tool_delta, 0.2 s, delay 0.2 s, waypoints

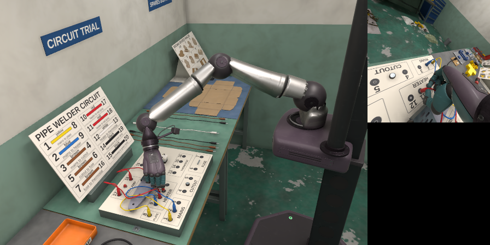R -132 738 827, 0 100 0, 22 0 -97, 0, tips 18 36 107, 19 53 109, 6 44 74, -10 40 66, -21 39 59. Base. Camera 1591, -3 50 87, 100 7 0

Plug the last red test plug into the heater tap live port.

R503499509500500500500t502513492i503487491m500500497r500500498l500500497 B500501500
